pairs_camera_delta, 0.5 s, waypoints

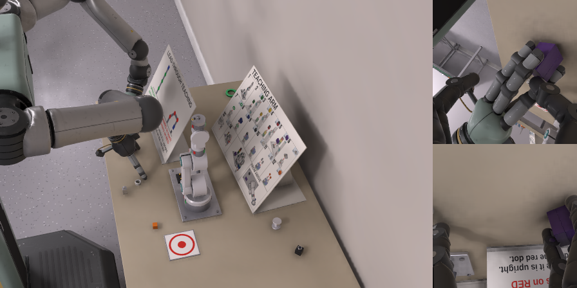R -278 55 1925, 26 53 81, -42 -69 59, 126, tips 0 -76 145, 23 74 147, 0 91 137, -23 55 154. L -328 -35 1938, -26 96 -9, 87 27 42, 58, tips 0 38 145, 23 -98 133, 0 -37 146, -23 -103 129. Base. Camera 1432, 3 -71 -71

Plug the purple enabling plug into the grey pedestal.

R: position x=+0 y=-1 z=-1 rotation rx=+0.4 ry=+0.0 rz=+0.1 thumb thumb_x=+0 thumb_y=+0 thumb_z=+0 index index_x=+0 index_y=+0 index_z=+0 middle middle_x=+0 middle_y=-63 middle_z=+17 ring ring_x=+0 ring_y=+53 ring_z=-30 | L: position x=-1 y=+2 z=+3 rotation rx=+0.1 ry=-0.2 rz=+0.2 grip=+2 thumb thumb_x=+0 thumb_y=+2 thumb_z=+0 index index_x=+0 index_y=-4 index_z=-4 middle middle_x=+0 middle_y=+0 middle_z=+0 ring ring_x=+0 ring_y=+1 ring_z=+1 | base forward=+0 left=+0 turn_left=+0.0
